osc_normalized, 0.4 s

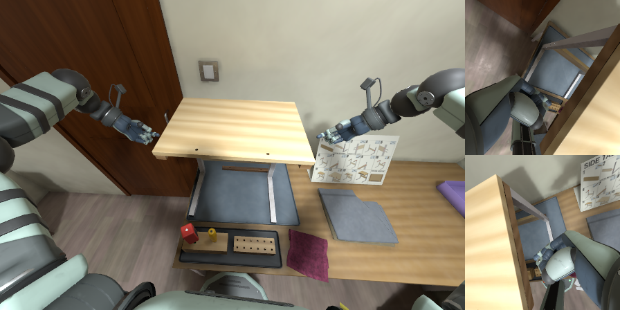R 531 -233 497, -19 91 -37, 49 -24 -84, 0, tips 18 37 67, 15 40 105, 5 37 62, -8 34 56. L 516 310 471, -6 -97 -23, -17 -21 96, 0, tips 17 -37 68, 15 -39 104, 5 -37 62, -8 -34 55. Base. Head 6 48. Camera 134 8 823, 67 6 -74, 10 -100 0

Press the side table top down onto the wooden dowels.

[0.030, 0.004, 0.177, -0.171, -0.492, 0.358, 1.00, 0.000, 0.000, 0.000, 0.000, 0.000, 0.000, 0.000, 0.000, 0.000, 0.000, 0.000, 0.000, 0.034, -0.001, 0.191, 0.256, -0.481, -0.319, 1.00, 0.000, 0.000, 0.000, 0.000, 0.000, 0.000, 0.000, 0.000, 0.000, 0.000, 0.000, 0.000, 0.000, 0.000, 0.000, 0.000, 0.000]
